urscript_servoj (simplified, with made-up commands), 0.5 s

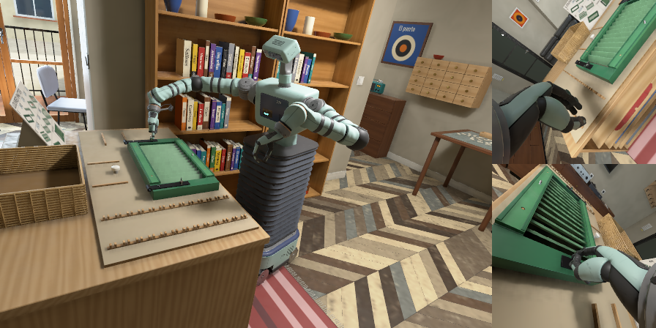R joints 65 75 -61 76 128 -57 -25, 588 -353 67, 0 0 -100, 71 70 0, 0, tips 27 66 79, 25 88 103, 5 34 54. L joints 54 79 -25 105 105 -83 35, 538 326 191, 0 0 -100, -91 42 0, 12, tips 12 -27 104, 20 -51 105, 6 -52 105. Torso joints 190. Base. Camera 1319 934 600, -69 -60 -40, -70 71 13
right: servoj([1.1402, 1.3072, -1.0634, 1.3239, 2.2390, -0.9934, -0.4330])
right: rq_move(255)
right: set_thumb([0.027, 0.066, 0.079])
right: set_index([0.025, 0.088, 0.103])
right: set_middle([0.005, 0.034, 0.054])
left: servoj([0.9401, 1.3719, -0.4423, 1.8282, 1.8363, -1.4463, 0.6186])
left: rq_move(217)
left: set_thumb([0.012, -0.027, 0.104])
left: set_index([0.020, -0.051, 0.105])
left: set_middle([0.006, -0.052, 0.105])
set_torso([0.190])
set_base([0.000, 0.000, 0.0000])

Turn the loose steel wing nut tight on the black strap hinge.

right: servoj([1.1285, 1.2801, -1.0217, 1.1883, 2.3128, -1.0738, -0.5315])
right: set_thumb([0.028, 0.065, 0.080])
right: set_index([0.025, 0.094, 0.101])
left: servoj([0.9414, 1.3731, -0.4426, 1.8321, 1.8362, -1.4472, 0.6228])
left: rq_move(218)
left: set_thumb([0.013, -0.027, 0.104])
set_base([0.000, 0.000, -0.0001])
